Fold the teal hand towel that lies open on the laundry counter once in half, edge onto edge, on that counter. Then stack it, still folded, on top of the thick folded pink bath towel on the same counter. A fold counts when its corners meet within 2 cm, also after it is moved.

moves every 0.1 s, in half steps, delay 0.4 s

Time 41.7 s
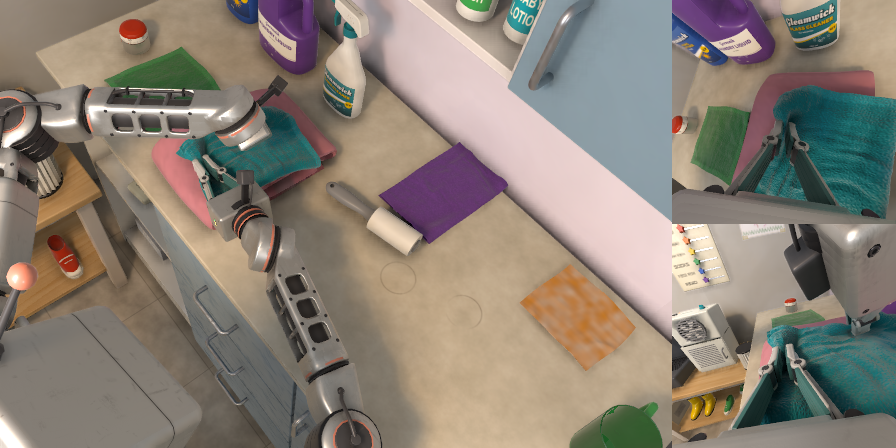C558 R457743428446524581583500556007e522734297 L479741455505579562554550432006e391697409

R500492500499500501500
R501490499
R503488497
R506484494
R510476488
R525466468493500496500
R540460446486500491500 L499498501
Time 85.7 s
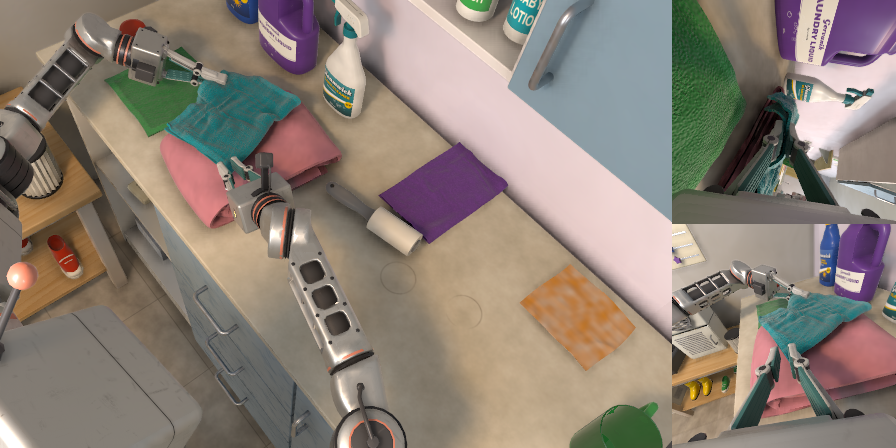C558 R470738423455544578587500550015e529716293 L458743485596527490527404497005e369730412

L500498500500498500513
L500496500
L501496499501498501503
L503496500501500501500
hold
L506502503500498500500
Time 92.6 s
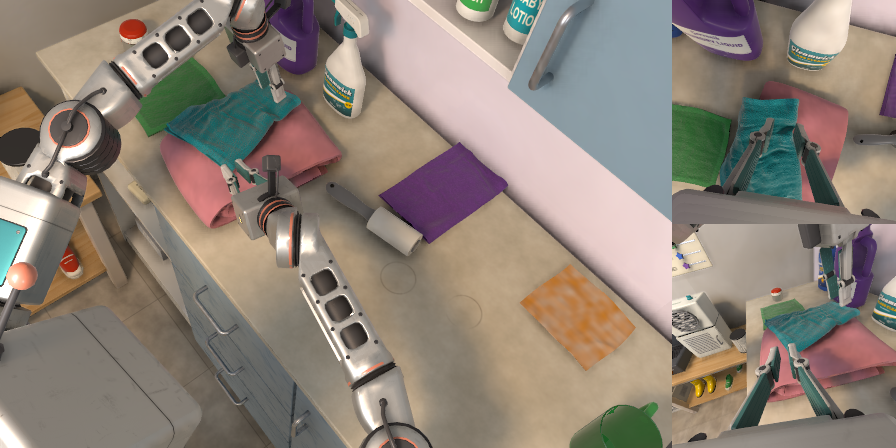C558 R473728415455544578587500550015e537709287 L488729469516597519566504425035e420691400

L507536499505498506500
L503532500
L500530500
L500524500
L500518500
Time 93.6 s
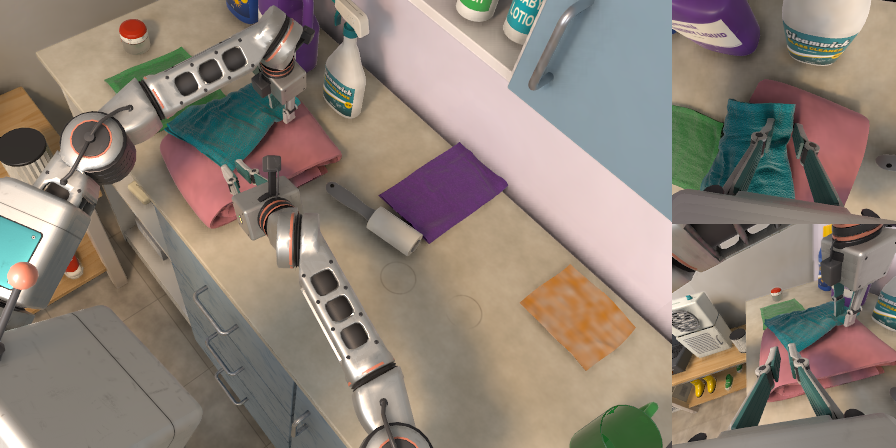C558 R474728415455544578587500550015e537709287 L493743468505596527567517427032e424696400

L500506500497500500492
hold
hold
L500502500
hold
hold
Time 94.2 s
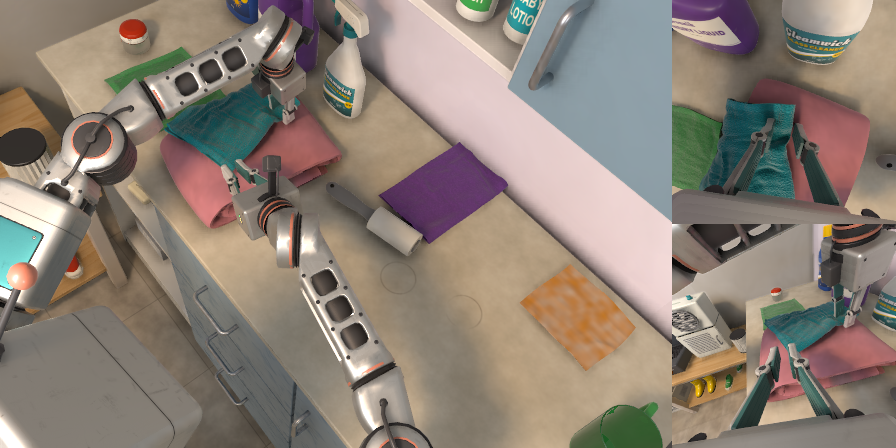C558 R474728415455544578587500550015e537709287 L492743468505596526567516427031e424697400

L500502500500500500493
hold
hold
hold
L501500499500500500492
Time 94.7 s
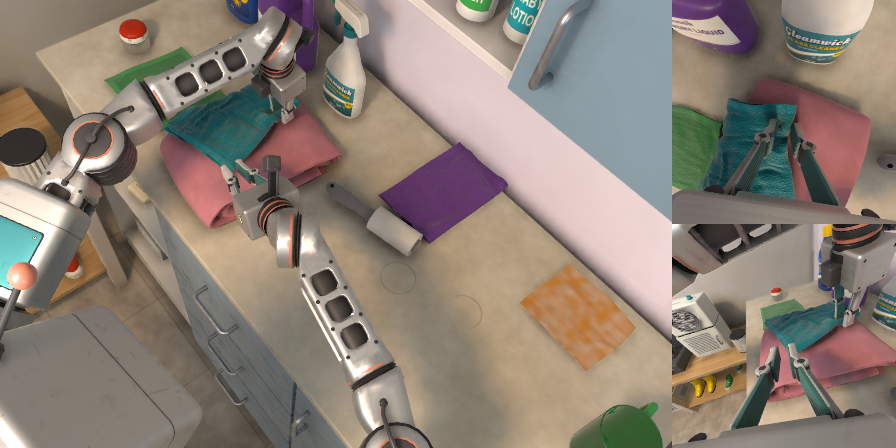C558 R474728415455544578587500550015e537709287 L492744468505596526567516427017e424697400

hold
L501500499500500500496
hold
L500500500
L500498500
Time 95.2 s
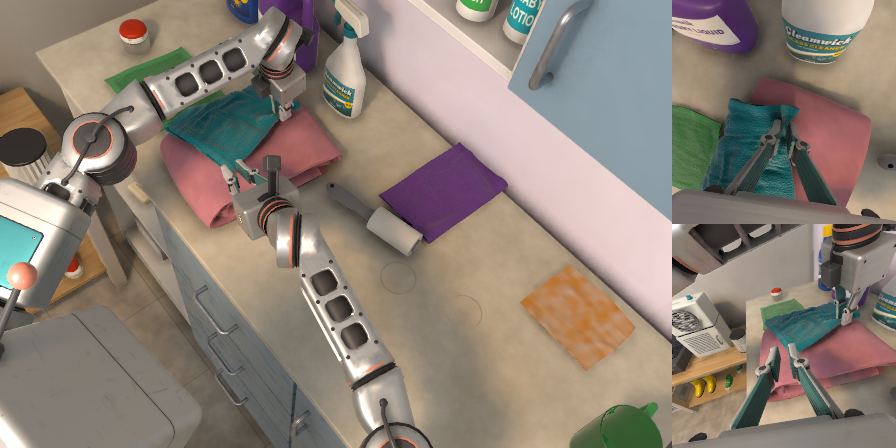C558 R474728415455544578587500550015e537709287 L492744468505596526567517427010e424697400

hold
hold
hold
hold
hold
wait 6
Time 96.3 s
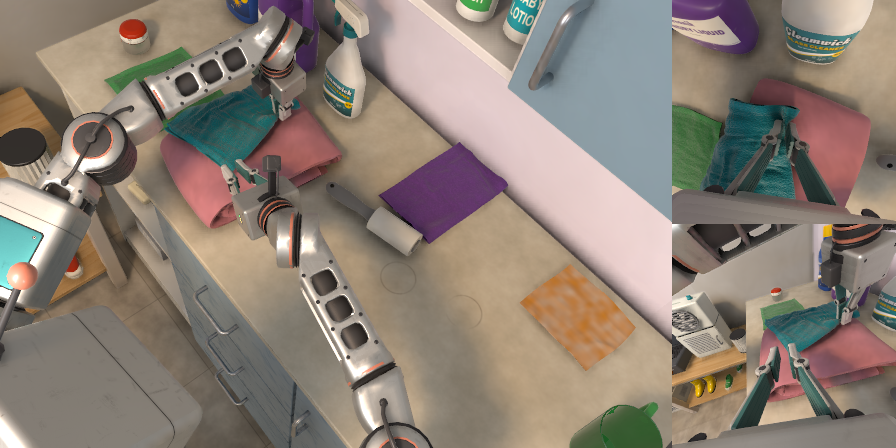C558 R474728415455544578587500550015e537709287 L493743468505596526567517427008e424696400

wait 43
L501500499
hold
hold
hold
L501496499
L504494496
L510490490499500499500
L515488486
L519488479497502497500
L520492475497502497500
L522496474496504496500
L523498472496504496500
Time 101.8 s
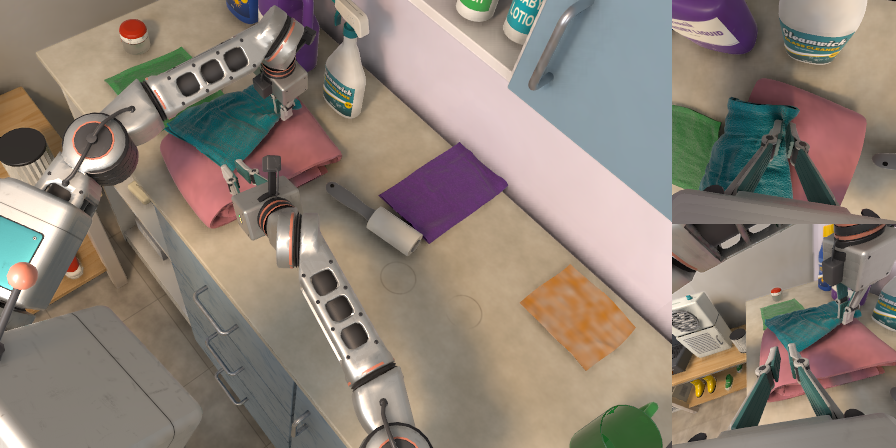C558 R474728415455544578587500550015e537709287 L494742466505597526567516427008e425696399

L523498472494504497500
L522498474494502497500
L518498478
L513500485497502497500
hold
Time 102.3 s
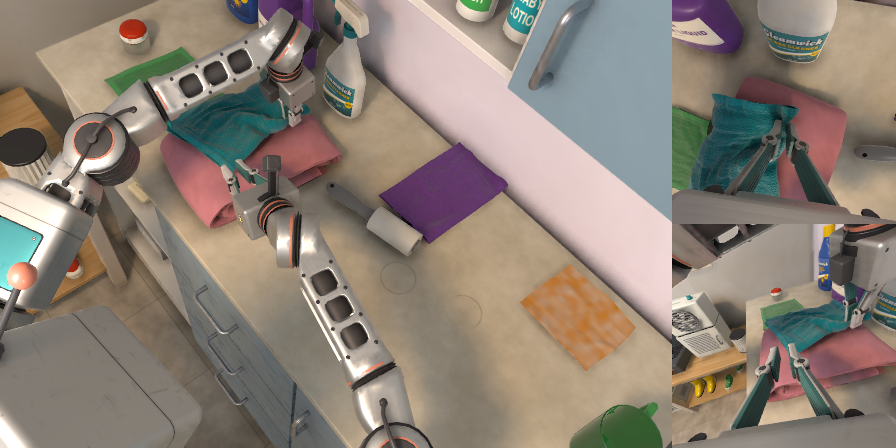C558 R474728415455544578587500550015e537709287 L499741461508597523565512425008e426695398

L504500496
hold
hold
hold
L500502497
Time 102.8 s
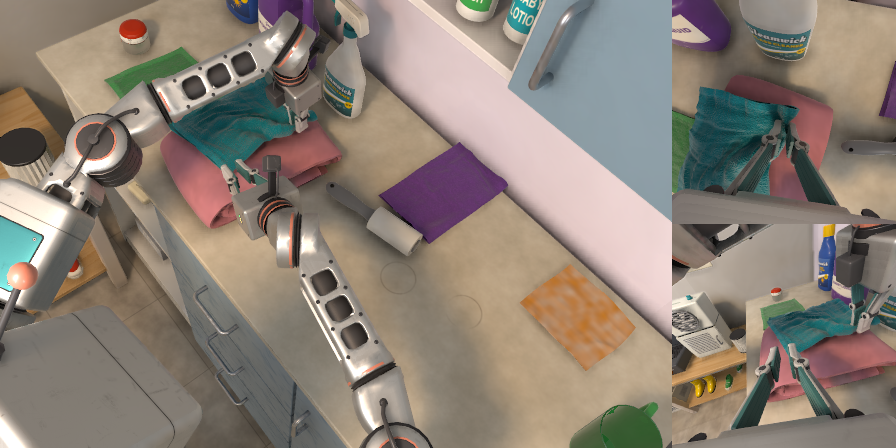C558 R474728415455544578587500550015e537709287 L501740458510597521565510424008e427695398

L502502493
L503502486497504500500
L505502479496506498500
L505504473496506498500
L505506473497506497500
L506508478497504497500
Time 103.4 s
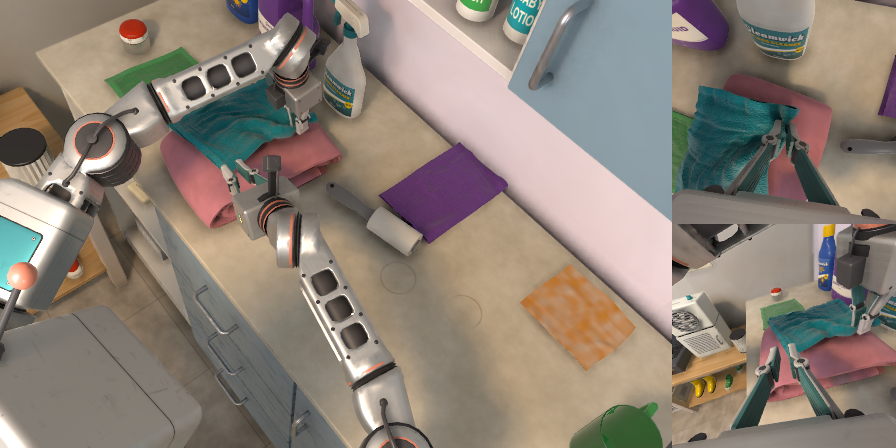C558 R474728415455544578587500550015e537709287 L502741456510597521564509424008e426695398

L506510483
L503510489497502500500
L502508493
L502506496
hold
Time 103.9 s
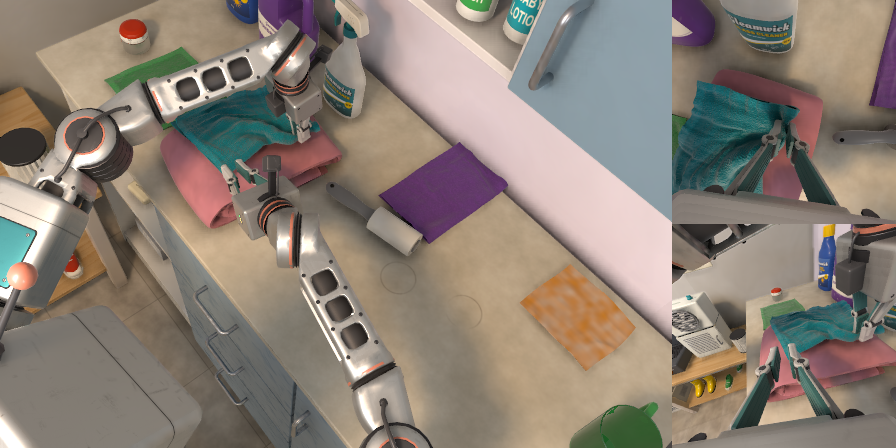C558 R474728415455544578587500550015e537709287 L503742451512598518562507421008e422695400

hold
hold
hold
R502498496 L501500499500500500504
R503496489 L503498497500500500514
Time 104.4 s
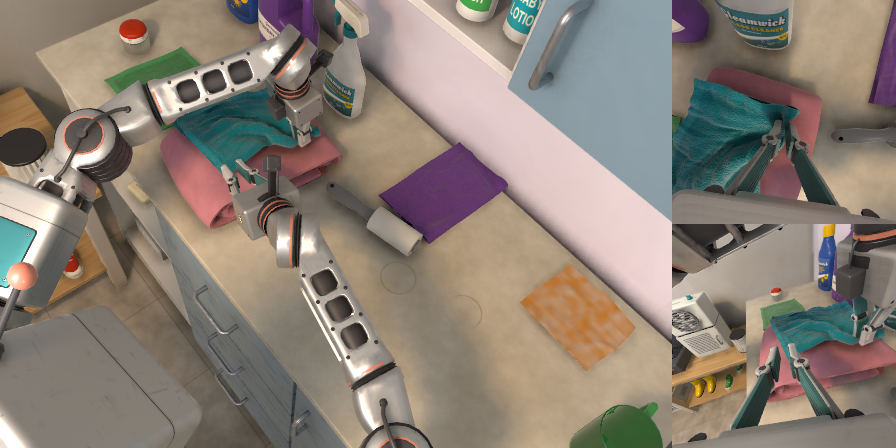C558 R474728415455544578587500550015e537709287 L503743451512598517561507421008e422695400

R508494476 L504498496
R511492465 L504496496500500497506
R515490452 L503498497
R517488442500500500505 L501496499
R520486431 L500486497500500500500
R523484423499500499517e550472439 L500474497500500500503
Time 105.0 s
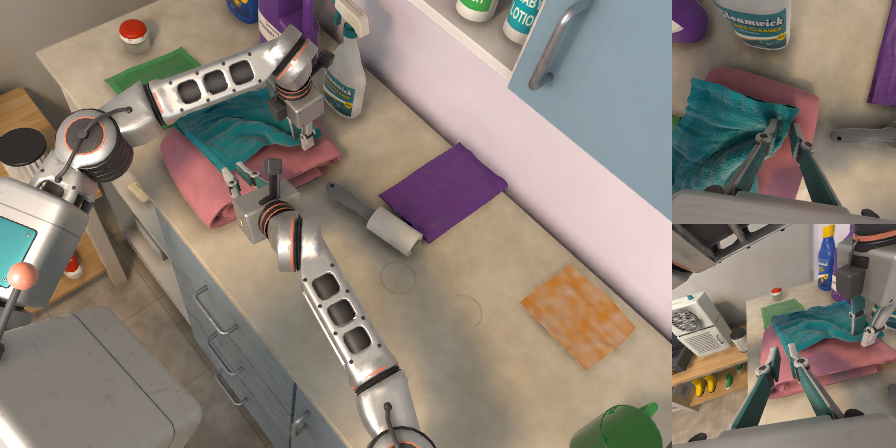C558 R475727412455544578587500550015e540708284 L504743450512598517561507421027e423695400

R528480413e553470428 L497458497
R528478407499498499508e552472424 L494446497
R525482416499498501500e546480429 L482446492500498503500
R519486430e536488442 L466454488
R513492455 L443472477500494506500
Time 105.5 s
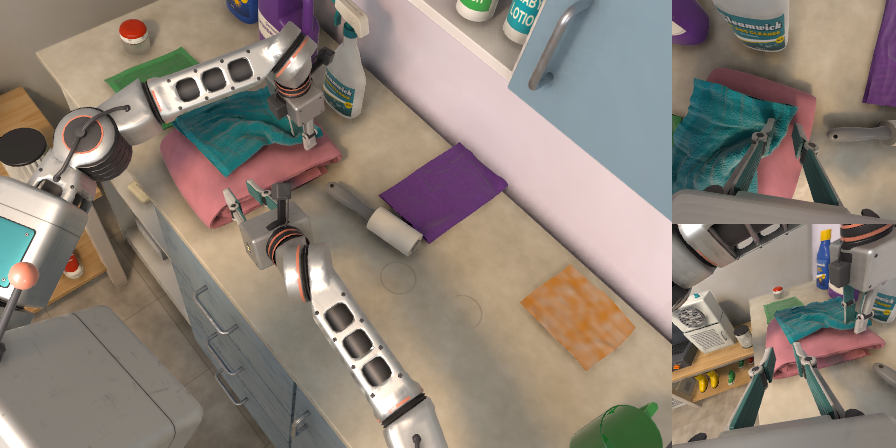C558 R479724397456544579587499549032e550703272 L504739449513598517561506421030e423693399

R506494478 L420484468500490506500
L406492459501490507500
L402498458501488507500
L404502456500488508500
R500500500 L409502459500490508500
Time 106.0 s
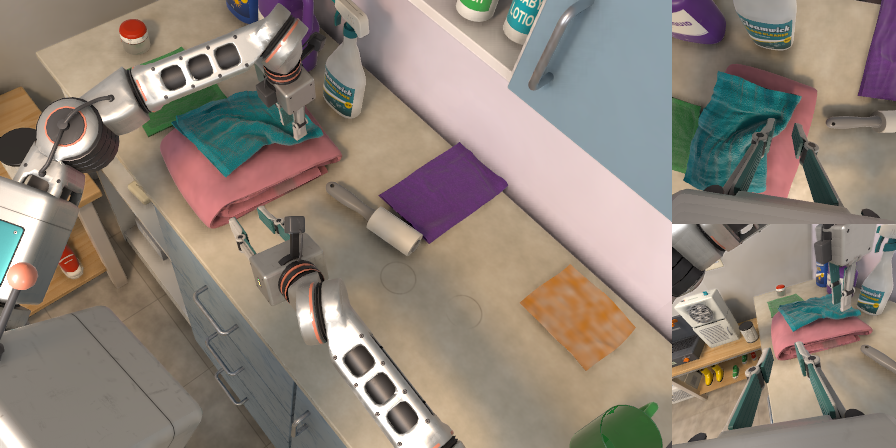C558 R483721383455544578587500549039e557700261 L495730446510598518563508423030e414687400

L425502467498492507500
L447502476497494506500
L472502488498496504500
hold
hold
